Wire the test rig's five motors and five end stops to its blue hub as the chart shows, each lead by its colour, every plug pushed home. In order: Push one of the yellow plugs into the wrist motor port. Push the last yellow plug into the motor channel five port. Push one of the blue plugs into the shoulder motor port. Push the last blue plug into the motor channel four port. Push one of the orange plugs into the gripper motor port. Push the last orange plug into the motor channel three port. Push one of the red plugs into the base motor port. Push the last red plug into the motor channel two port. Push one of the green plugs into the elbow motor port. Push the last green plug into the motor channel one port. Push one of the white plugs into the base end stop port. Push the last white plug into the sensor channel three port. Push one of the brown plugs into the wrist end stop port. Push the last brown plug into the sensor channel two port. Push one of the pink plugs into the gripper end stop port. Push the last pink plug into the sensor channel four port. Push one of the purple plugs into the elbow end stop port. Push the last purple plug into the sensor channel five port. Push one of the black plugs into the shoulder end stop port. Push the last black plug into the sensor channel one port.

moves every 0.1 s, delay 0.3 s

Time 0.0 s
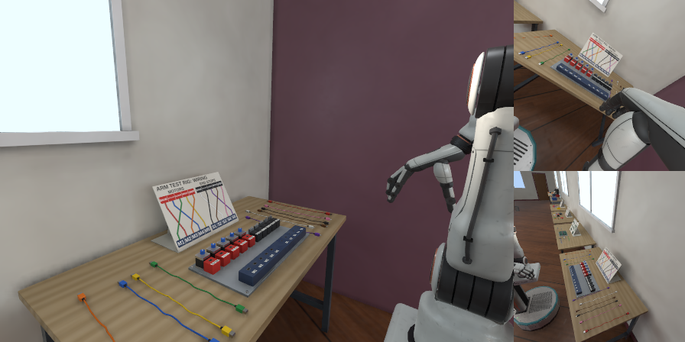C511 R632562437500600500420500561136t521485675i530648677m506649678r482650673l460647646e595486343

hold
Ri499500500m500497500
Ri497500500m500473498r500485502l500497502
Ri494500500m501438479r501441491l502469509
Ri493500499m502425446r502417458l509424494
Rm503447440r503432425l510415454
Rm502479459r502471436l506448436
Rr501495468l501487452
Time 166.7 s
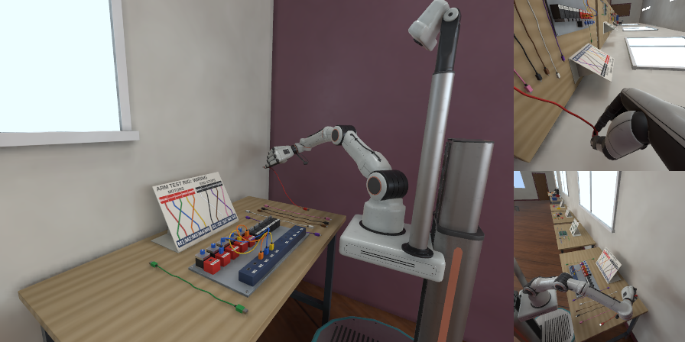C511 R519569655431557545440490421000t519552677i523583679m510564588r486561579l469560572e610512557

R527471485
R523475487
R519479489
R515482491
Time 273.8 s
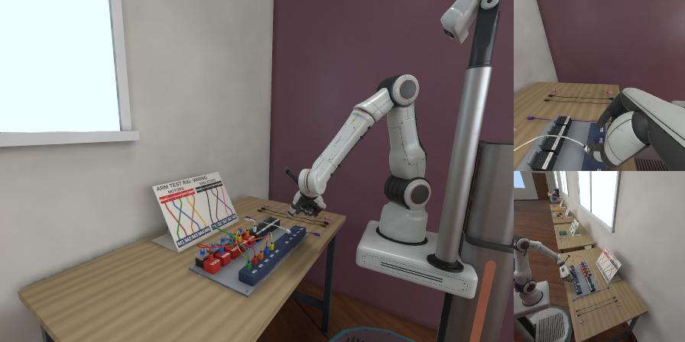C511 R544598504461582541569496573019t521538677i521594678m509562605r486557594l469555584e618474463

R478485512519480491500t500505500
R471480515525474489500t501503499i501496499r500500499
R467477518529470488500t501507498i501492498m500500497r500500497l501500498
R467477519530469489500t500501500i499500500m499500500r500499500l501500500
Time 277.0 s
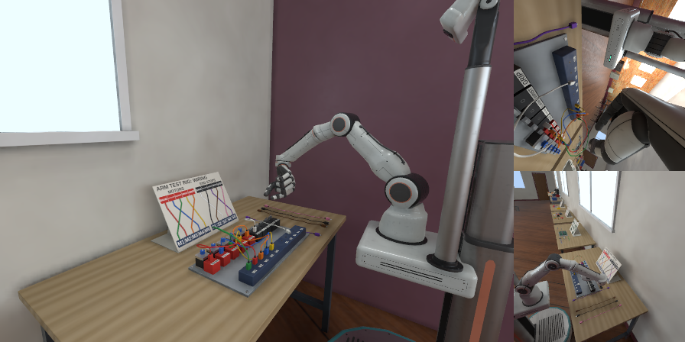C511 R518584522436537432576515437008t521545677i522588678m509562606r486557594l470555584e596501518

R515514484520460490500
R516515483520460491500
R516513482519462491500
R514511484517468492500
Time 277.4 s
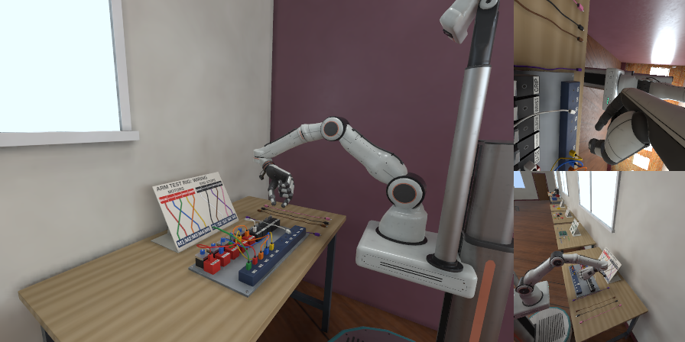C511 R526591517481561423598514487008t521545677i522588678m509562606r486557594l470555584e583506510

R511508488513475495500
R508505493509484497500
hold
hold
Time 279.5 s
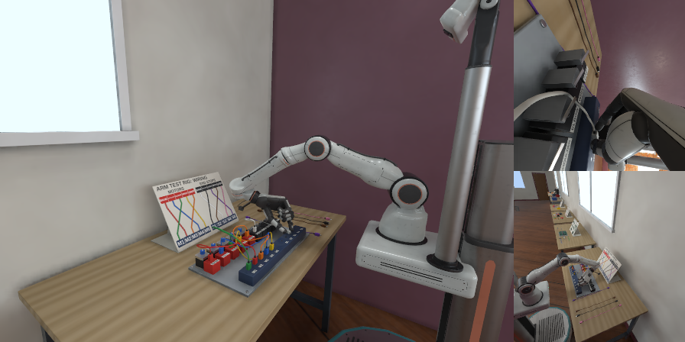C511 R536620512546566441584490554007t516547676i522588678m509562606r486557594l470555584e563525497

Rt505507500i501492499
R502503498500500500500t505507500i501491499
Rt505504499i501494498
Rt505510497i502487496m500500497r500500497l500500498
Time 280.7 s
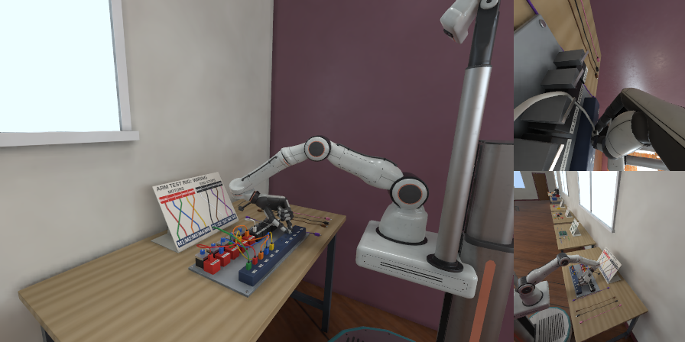C511 R536620512547566442583489554000t517554676i522582679m509562598r486557587l470557578e563525497

R501499498501501501500t506522492i505474490m500500496r499501497l500501497
R501490497504503501500t506523492i505473490m500501496
R502481497511506502500r500502498l500501498
R504474497522510503500m500502498
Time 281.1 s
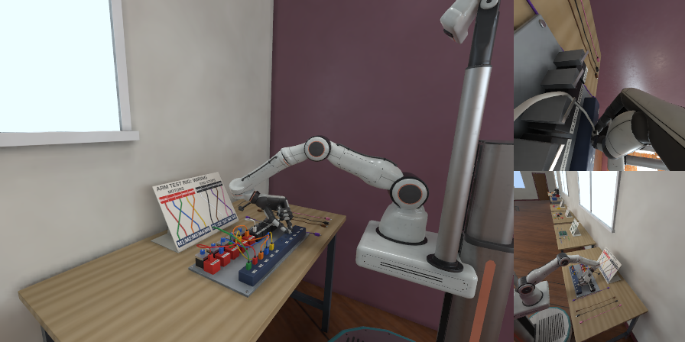C511 R536620512547566442583489554000t517554676i522582679m509562594r486558583l470558575e563525497

R505474495530514503500
R506479493533517503500t506524491i503474489r500502499
R506484492535518503500
R505487491536518503500
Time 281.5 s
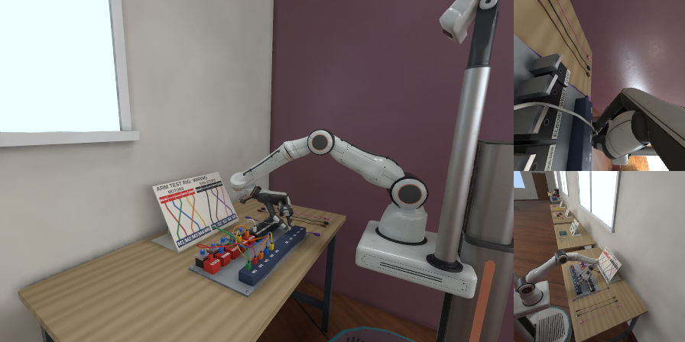C511 R537614511541577451588481543000t517553676i525580679m509564589r486560580l469559572e567516494

R504491489535518502500
R503495488535518502500
R502500487535518503500t509524492
R502502487535518503500
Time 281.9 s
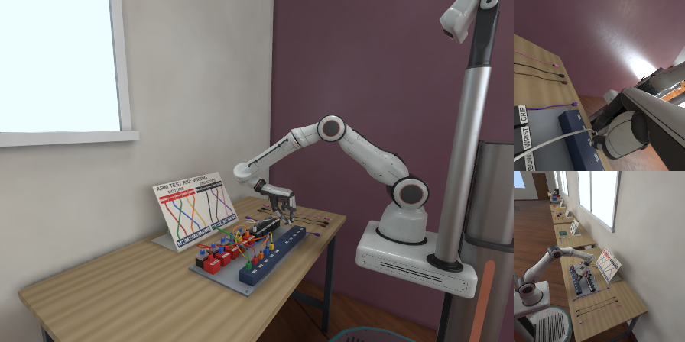C511 R538609510530594483595471511000t516554676i528579679m509564589r486561579l469559572e573504486

R502504489532517503500
R501507490526514503500t510524492
R501510493520511502500
R500513495515508502500t511524492
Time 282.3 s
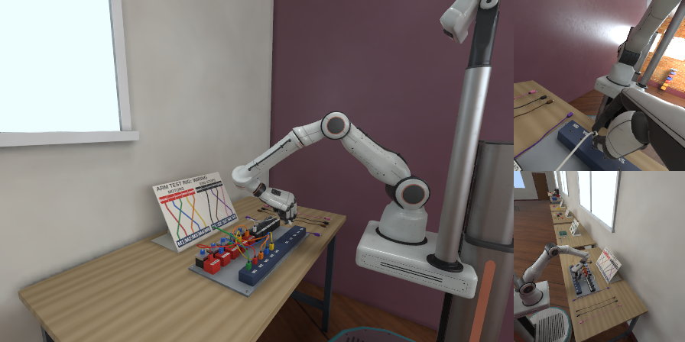C511 R538607507530592526593478470000t516554676i528579679m509564589r486561579l469559572e572503479

R501512497510505502500
R501506498504502501500
Rt511525491
Rt511523492i499478491
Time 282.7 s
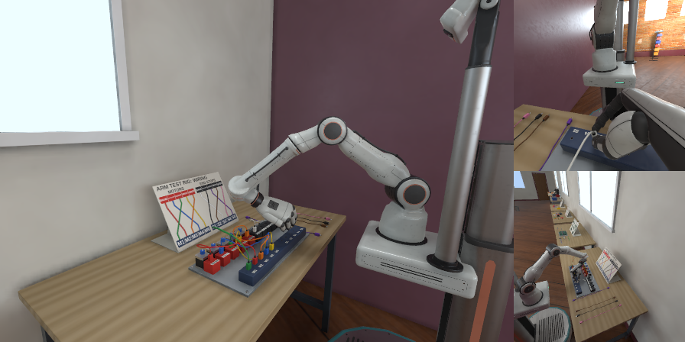C511 R538611505537575554584497446000t516554676i528579679m509564589r486561579l469559572e568508475

Rt511516495i497485494r499500499
R502499501500500501500t510512497i498488496
Rt508514496i500489496
Rt505515496
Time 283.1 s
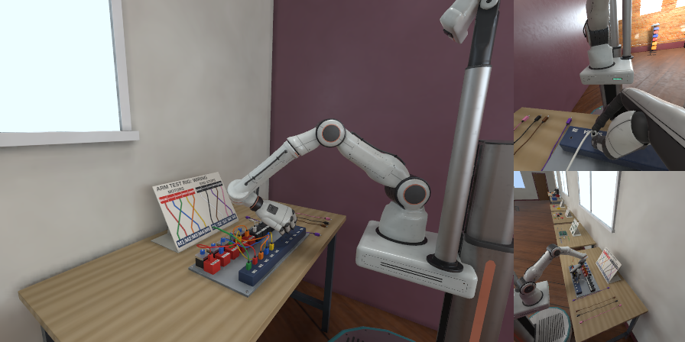C511 R538613504538573556583499445000t517553676i527579679m509564589r486561579l469559572e567509475

R501499500t503515496
hold
R501502500
R500506500
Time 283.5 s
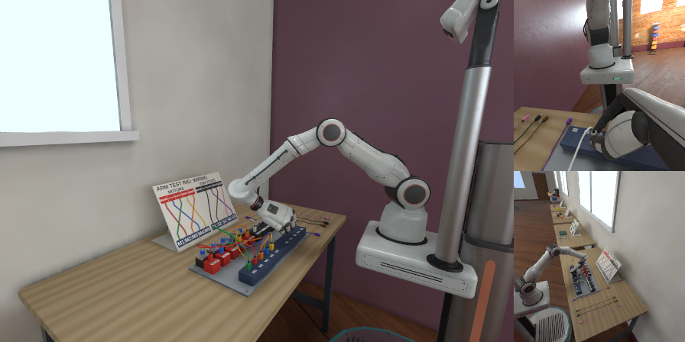C511 R538613504537574556583500445000t522551677i523580679m509564589r485561579l469559572e567509475

R500507500
R501505500t503514495i502488496
R501504500
R501503500
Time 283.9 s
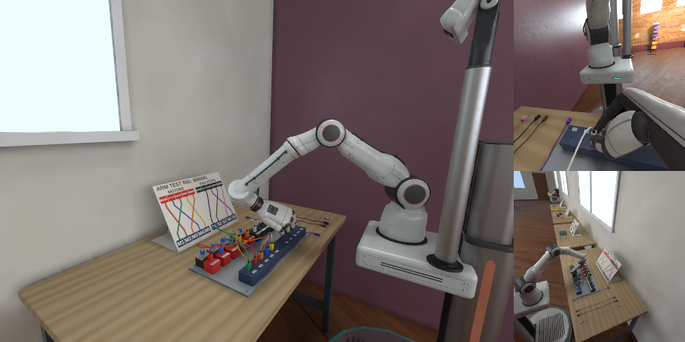C511 R538614504538574556583500445000t521551677i523580679m509565589r485561579l469559572e567509475

R501502500t502514496
R501501501
hold
Rt502515496i502487496
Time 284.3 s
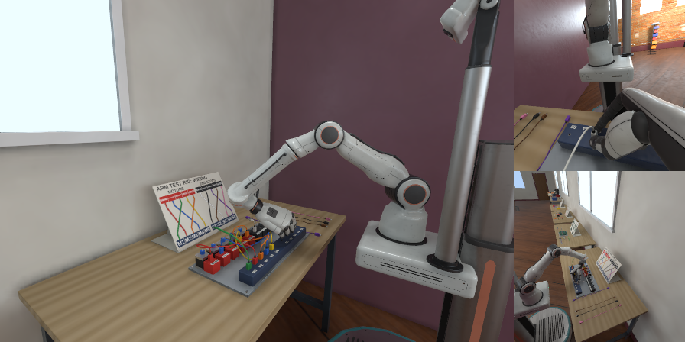C511 R538617504538574556583500444000t521551677i523580679m509565589r485561579l469559572e566511475

Rt502517495i502484495
Rt502520494i503482494
R502501500t503522493i504479493
Rt503524491i504477491
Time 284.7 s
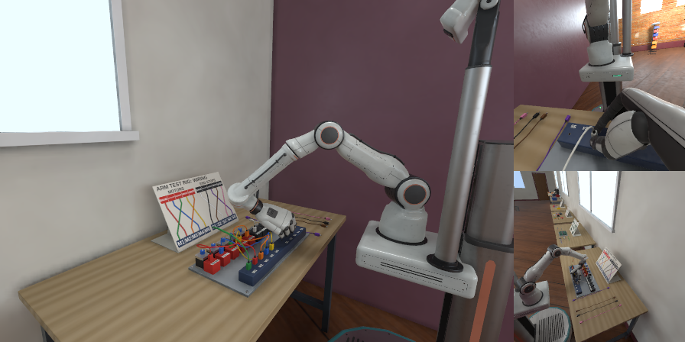C511 R538617504538574556583500445000t520552677i523580679m509565589r485561579l469559572e566511475

Rt505525491i504474490
hold
hold
R501499501
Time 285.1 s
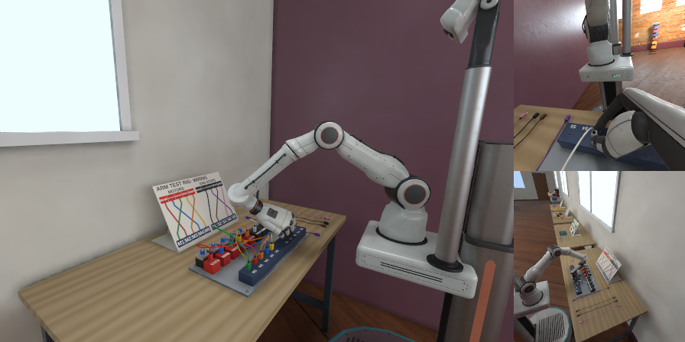C511 R538617504538574556583500445000t518553677i524580679m509564589r485561579l469559572e566511475

Rt506528489i503472488
R502501501t506529489
R502503501t506521493i502479492
R502505501t505517495i501483494m500500499
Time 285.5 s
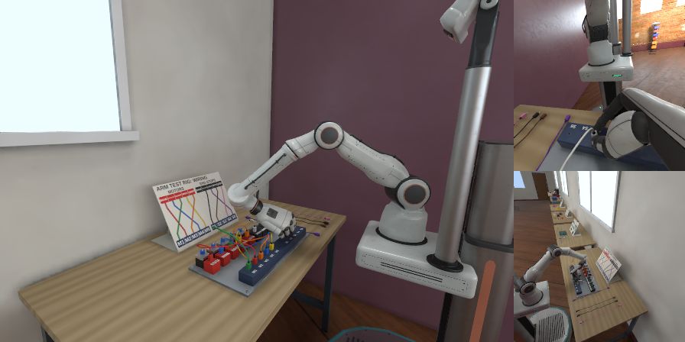C511 R538617504538574556583500445000t518553677i525580679m509564589r485561579l469559572e566511475

R502506501t506520493i502480492
R502506501t505524492i502477491
R502508502t506527490i504474489m500500501
R502509502t506530489i505471488
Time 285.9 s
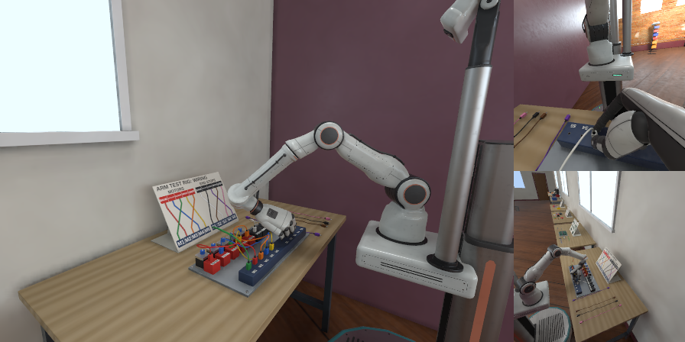C511 R538618504537574556583500445000t518553677i524580679m509565589r485561579l469559572e565511475

R502510502t506532487i505468485
hold
hold
hold
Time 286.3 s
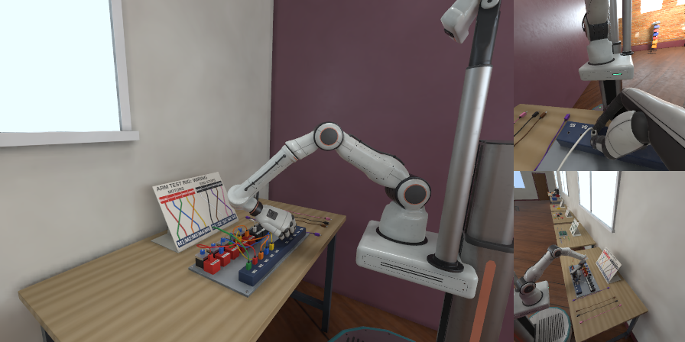C511 R537619504537574557583500445000t519553677i526580679m509565589r485561579l469559572e565512475

R502506502
Rt503526491i505473490
R502503502t501510497i502489497
R502501502t500499500i499500500
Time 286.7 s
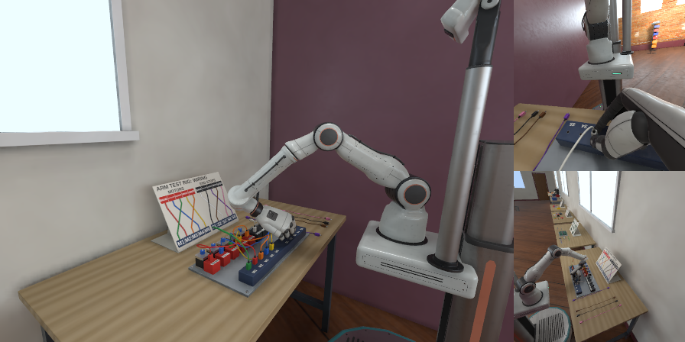C511 R538619504537574557583501445000t521553676i523580679m509565589r485561579l469559572e565512475

R502498503i499501499
R502497502t500498500i499501499
R502496501t500498500i499501500
R501495500t501495500i499504500m500499502r500499501l500499501
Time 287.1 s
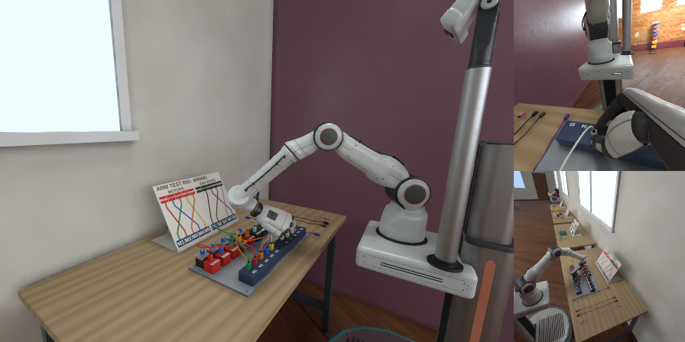C511 R538619504537574556583500444000t520552677i523582679m509565589r485561579l469559572e565512475

R497486494t501494500i499506500m500497505r500498506l501498505
R493475488500501500500t501496500i500504499m500496508r500498505l502496506
R490465483m499500507r500498509l501498507
R490459482500503500500m499500505r500500506
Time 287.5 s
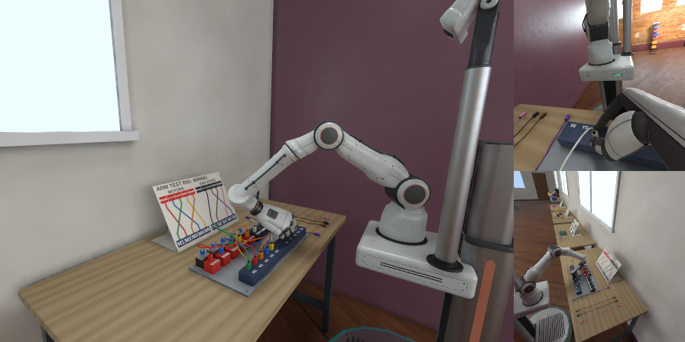C511 R538618504537574556583500445004t520549677i522584679m509564590r485561579l469559572e565511475

R491450485500508502500m500500503r500501505l500500503
R493444491499514504500m500500503r500500503l501500502
R495441504496521508500m500500503l501500502
R495443518494527512500m500500503r500499502l501500503
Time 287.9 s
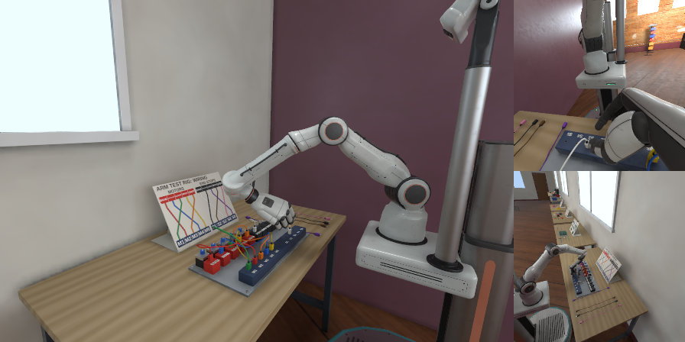C511 R533604498538574555582501443009t521545677i522589678m509562598r486558589l469556580e568507472

R491457539488530516500m500500503r500499502
R486475557483532521500m500500503
R483490569481531524500m500501503
R481497573482529527500
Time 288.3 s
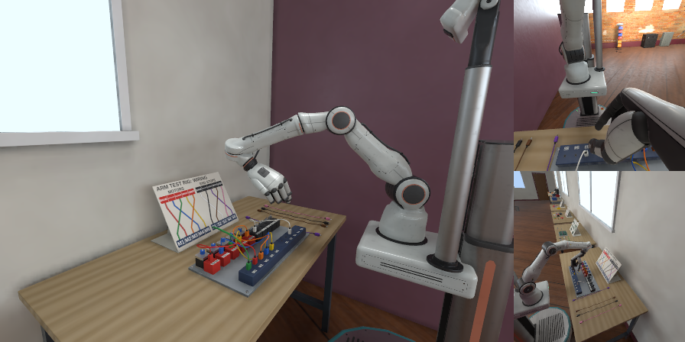C511 R529577499540584536558507419008t521545677i522589678m509561602r486558593l470555583e577498478

R481502574485526529500
R481505574488524530500
R480509573492523530500
R480513573495522530500
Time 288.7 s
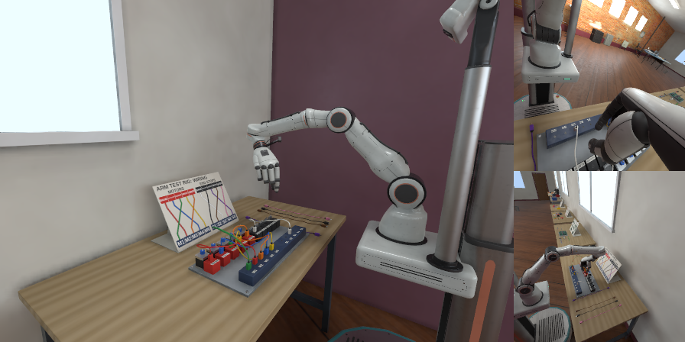C511 R522574522518598502520498402009t521545677i522589678m509562606r486557594l470555584e586497500

R479516571499520528500
R479518569502519526500
R478522568504519525500
R478525566506519523500
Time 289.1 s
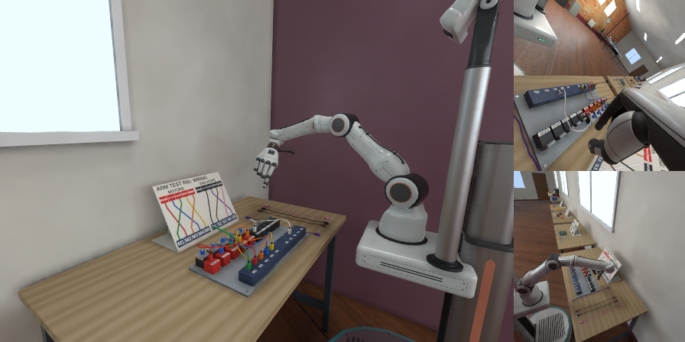C511 R510578557469594490486485402009t521545677i522589678m509562606r486557594l470555584e595502518

R478529564509518521500
R478532562511517518500
R479534559512515516500
R480534554512514513500
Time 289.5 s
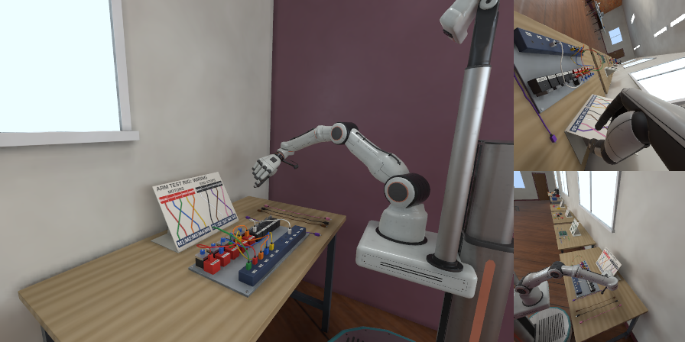C511 R500587587439579507466482408009t521545677i522589678m509562606r486557594l470555584e600511530

R485529543510512510500
R490519529508509507500
R495510515505506505500
R499503505
